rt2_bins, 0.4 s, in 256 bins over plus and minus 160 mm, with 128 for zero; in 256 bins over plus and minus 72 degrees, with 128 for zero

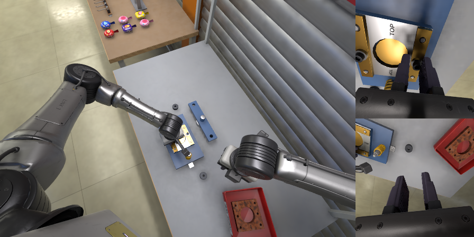R 349 -71 290, 0 0 -100, 0 -100 0, 25. L 371 171 74, -2 0 -100, -85 53 2, 19. Base. Head 33 66. Camera 209 33 799, 34 22 -91, 54 -84 0

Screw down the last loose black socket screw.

0 128 128 128 128 128 128 187 115 137 128 128 128 128 207 128 128 128 128 128
